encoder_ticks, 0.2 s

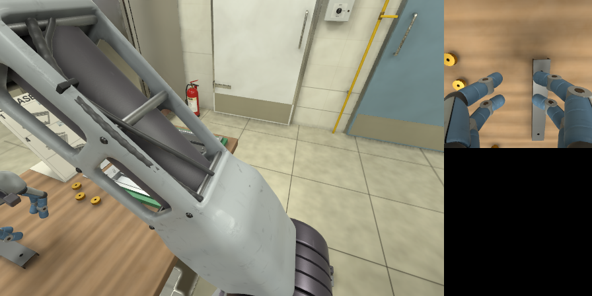R joints -25 35 96 0 49 -86, 820 247 89, 0 0 -100, -36 93 0, 42, tips 18 -29 146, 18 29 146, -18 29 146, -18 -28 146. Torso joints 392. Base. Camera 277 126 535, 53 -58 -62, -74 -67 0
1766,2446,3139,2051,2610,1065,42,18,-29,146,18,29,146,-18,29,146,-18,-28,146,392,0,0,2048

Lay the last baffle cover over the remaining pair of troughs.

1727,2484,3068,2055,2640,1102,42,18,-29,146,18,29,146,-18,28,146,-18,-28,146,392,0,0,2048
